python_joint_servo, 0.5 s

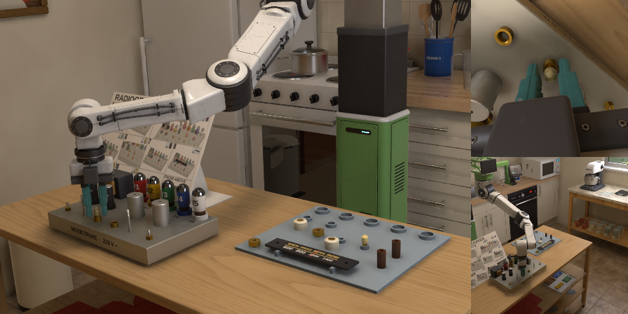R joints -18 61 80 61 -60 -84 -90, 877 -170 73, 0 0 -100, 74 -67 0, 24. Torso joints 519. Base. Camera 1754 1078 608, -71 -65 -27, -66 75 -5
arm.servo_j([-0.321, 1.070, 1.404, 1.060, -1.051, -1.463, -1.565])
arm.gripper.move(0.024)
torso.move(0.519)
base.move(0.000, 0.000, 0.000)

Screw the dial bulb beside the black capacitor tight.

arm.servo_j([-0.322, 1.044, 1.355, 1.068, -1.010, -1.487, -2.064])
arm.gripper.move(0.011)
torso.move(0.518)
